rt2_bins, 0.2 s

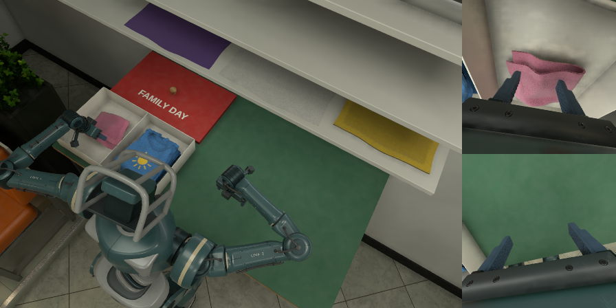R 343 -173 179, 9 3 -100, -8 -100 -3, 101. L 301 503 82, 32 1 -95, -1 100 0, 64. Base. Camera -132 -388 1420, 44 22 -87, 53 -85 5

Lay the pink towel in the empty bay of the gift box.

0 128 128 128 128 128 128 22 140 127 121 128 132 128 118 128 128 128
